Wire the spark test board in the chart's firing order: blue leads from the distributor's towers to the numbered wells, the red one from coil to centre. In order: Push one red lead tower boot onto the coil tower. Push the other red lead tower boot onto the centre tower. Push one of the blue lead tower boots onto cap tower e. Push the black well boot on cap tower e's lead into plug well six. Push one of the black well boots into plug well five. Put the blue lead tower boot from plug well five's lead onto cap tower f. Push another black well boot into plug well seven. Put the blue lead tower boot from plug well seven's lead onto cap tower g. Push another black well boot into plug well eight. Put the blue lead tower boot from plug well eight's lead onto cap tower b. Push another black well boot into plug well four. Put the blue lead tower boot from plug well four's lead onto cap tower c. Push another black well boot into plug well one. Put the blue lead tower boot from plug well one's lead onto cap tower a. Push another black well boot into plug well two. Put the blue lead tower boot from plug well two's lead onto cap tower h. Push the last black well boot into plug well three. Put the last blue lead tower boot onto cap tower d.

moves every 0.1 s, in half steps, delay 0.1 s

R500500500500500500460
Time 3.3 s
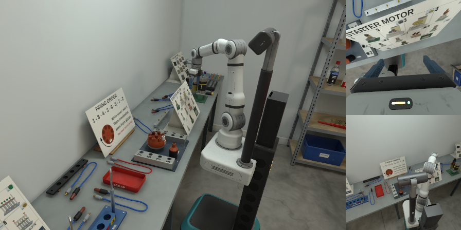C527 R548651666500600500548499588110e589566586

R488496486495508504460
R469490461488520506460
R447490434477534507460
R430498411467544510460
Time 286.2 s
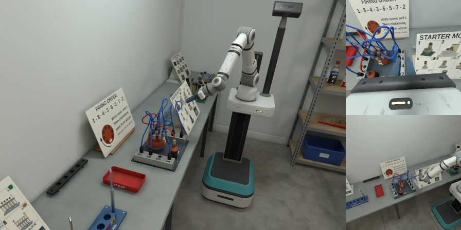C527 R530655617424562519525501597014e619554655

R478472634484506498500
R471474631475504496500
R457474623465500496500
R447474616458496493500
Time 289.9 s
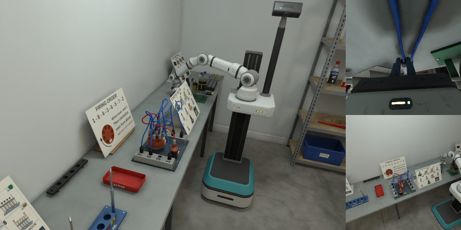C527 R538727767540578452577500564014e573622752

R503510492
hold
hold
R502504497500500500486
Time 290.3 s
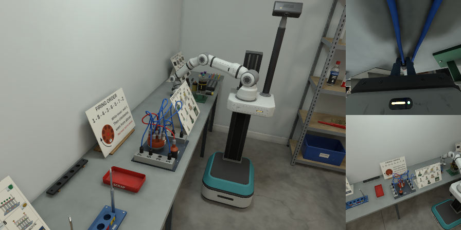C527 R538728766540579453577500564014e573622752

hold
hold
hold
R502504497
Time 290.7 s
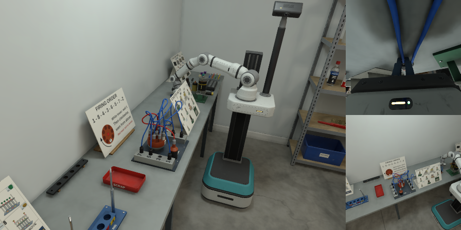C527 R539728766540579453577500564007e573622752

hold
R499504494
R493502490
R485500483
R480502480
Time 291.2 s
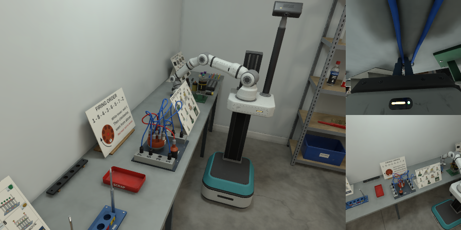C527 R538728765540579453577500564006e572622751

R482502484500500500530
R490502490
hold
R497502498
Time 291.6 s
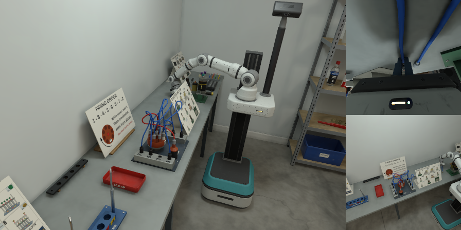C527 R535728762540579453577500564013e571623749

hold
hold
hold
hold
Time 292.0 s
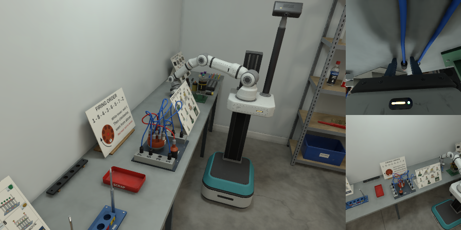C527 R535728762540579453577500564036e571623749

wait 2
R511502486500502500500
R522502474500504500500
R530502467498506499500
R529502469498506499500
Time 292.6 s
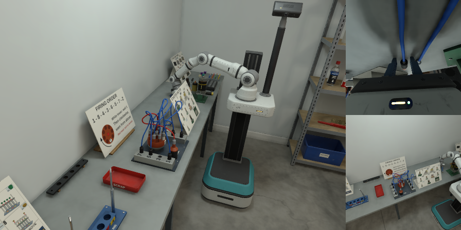C527 R538728758539579452578500563036e571618749

R520502480
hold
hold
R501502498498500499464
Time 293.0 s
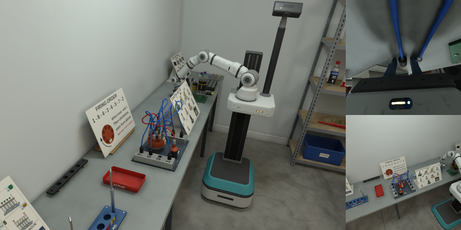C527 R540728756538578451579500561036e572616748

hold
R501502498500500500500
hold
hold
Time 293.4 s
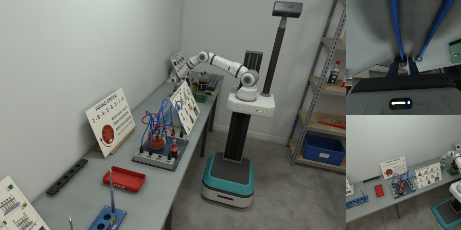C527 R540728756538578451579500561021e572616748

hold
hold
hold
hold
R499476502
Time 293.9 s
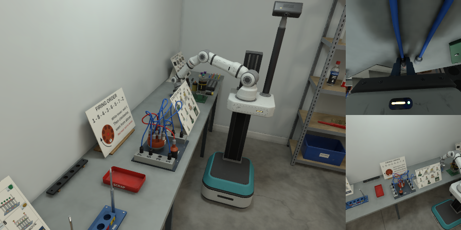C527 R541728756538578451579500561013e572616748

R496446502503500500500
R487412507506500502500
R480396510512500504500
R469384514518500506500
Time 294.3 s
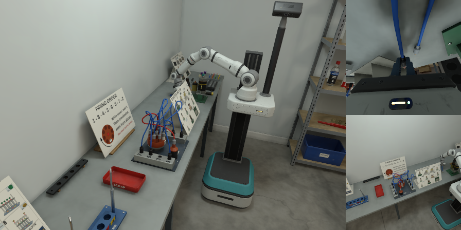C527 R538713757537581454579499561013e574604745

R462378516522502507500
R459376517526502509500
R461376518527504511500
R464374518529506512500
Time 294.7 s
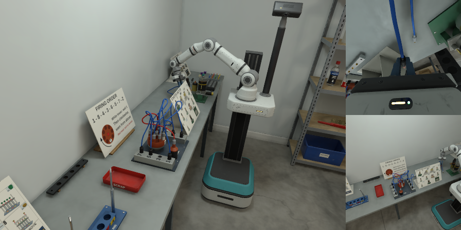C527 R531688760531590468580493559013e580587738

R465374519529506512500
R467374520529508515500
R470374523529510515500
R474372528528514516500
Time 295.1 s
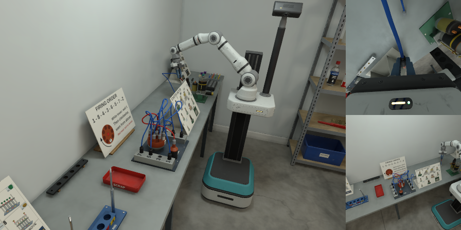C527 R524663765521597486585490552013e588573730

R476374535529516517500
R477376543529518517500
R482376549529520517500
R490378560529526517500
